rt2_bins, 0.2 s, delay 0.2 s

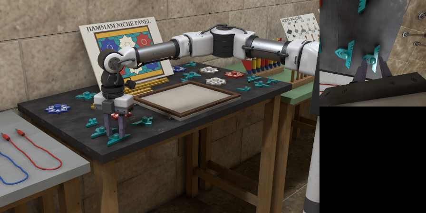R 554 546 31, 0 0 -100, -65 -76 0, 33. Base. Camera -509 761 504, 89 -30 -34, -33 -94 -2

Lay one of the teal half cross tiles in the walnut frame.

0 128 128 128 128 128 128 219 128 128 128
